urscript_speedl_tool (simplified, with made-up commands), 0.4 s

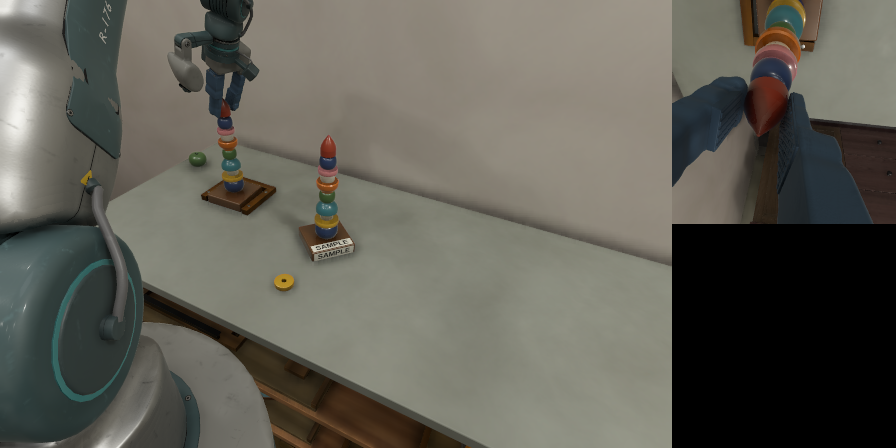R -261 324 855, -27 94 21, -63 -1 -77, 29. Base. Camera 1352, 2 60 80, 100 -4 0

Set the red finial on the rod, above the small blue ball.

speedl(in_tool([-0.010, -0.004, 0.004, 0.24, 0.00, 0.66]), a=5)
rq_move(255)
set_base([0.000, 0.000, 0.000])
